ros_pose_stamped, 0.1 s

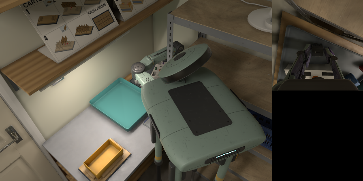R 697 -250 53, 1 0 -100, -80 60 -1, 43. Base. Camera -563 380 1300, 68 -15 -71, -30 -95 -9
pose: {position: {x: 0.6969, y: -0.2495, z: 0.0534}, orientation: {x: -0.450, y: 0.893, z: -0.002, w: 0.002}}
gripper: {position: 0.0434}
base: {forward: 0.0000, left: 0.0000, turn_left: 0.000}

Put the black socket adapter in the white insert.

pose: {position: {x: 0.6969, y: -0.2495, z: 0.0525}, orientation: {x: -0.447, y: 0.895, z: -0.002, w: 0.002}}
gripper: {position: 0.0304}
base: {forward: -0.0001, left: 0.0000, turn_left: 0.000}
